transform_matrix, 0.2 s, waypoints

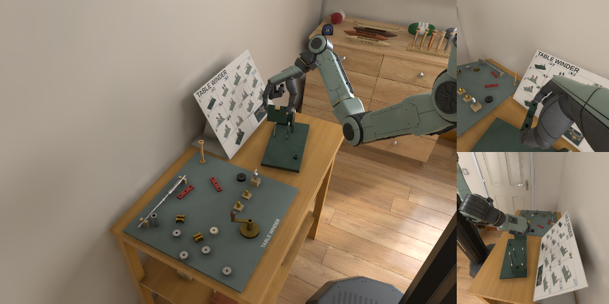R 552 -361 198, -3 35 -93, 100 10 0, 43, tips 20 13 149, 21 97 150, 8 54 76, -14 52 67. Base. Camera 332 761 976, 26 -70 -66, -94 -34 -2
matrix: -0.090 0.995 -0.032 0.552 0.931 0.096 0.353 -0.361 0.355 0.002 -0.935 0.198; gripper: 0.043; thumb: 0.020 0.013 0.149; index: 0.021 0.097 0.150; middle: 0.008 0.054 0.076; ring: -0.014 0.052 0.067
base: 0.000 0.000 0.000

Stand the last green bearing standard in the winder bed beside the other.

matrix: -0.056 0.998 -0.025 0.542 0.936 0.061 0.346 -0.391 0.347 -0.003 -0.938 0.197; gripper: 0.028; thumb: 0.025 0.057 0.139; index: 0.024 0.056 0.139
